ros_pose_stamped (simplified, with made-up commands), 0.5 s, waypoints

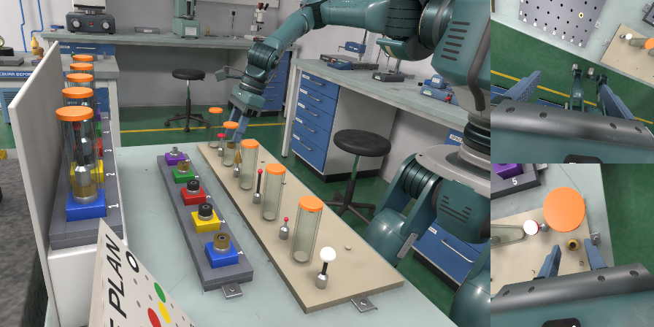R 364 -432 898, 30 -5 -95, -16 -99 0, 44. L 371 251 1159, 0 0 -100, 0 -100 0, 110. Base. Camera 794 304 1213, -49 -76 -42, -86 51 8
right_pose: {position: {x: 0.3640, y: -0.4320, z: 0.8984}, orientation: {x: 0.985, y: -0.077, z: 0.154, w: 0.012}}
right_gripper: {position: 0.0436}
left_pose: {position: {x: 0.3705, y: 0.2505, z: 1.1589}, orientation: {x: -1.000, y: 0.000, z: 0.000, w: 0.000}}
left_gripper: {position: 0.1100}
base: {forward: 0.0000, left: 0.0000, turn_left: 0.000}

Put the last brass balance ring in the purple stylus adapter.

right_pose: {position: {x: 0.3642, y: -0.4319, z: 0.8805}, orientation: {x: 0.985, y: -0.077, z: 0.154, w: 0.012}}
right_gripper: {position: 0.0186}
